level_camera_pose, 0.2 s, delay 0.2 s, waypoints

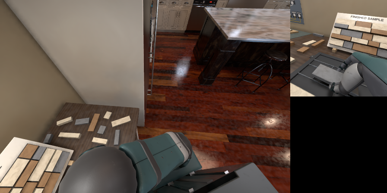R -259 705 -162, -6 84 -54, -99 0 11, 23, tips 14 20 124, 15 72 125, 6 45 62. Base. Camera 1573, 0 80 60, 100 0 0
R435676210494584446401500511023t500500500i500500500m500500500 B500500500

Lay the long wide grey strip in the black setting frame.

R435679209494584446401500510008t502518496i502482496 B501500500
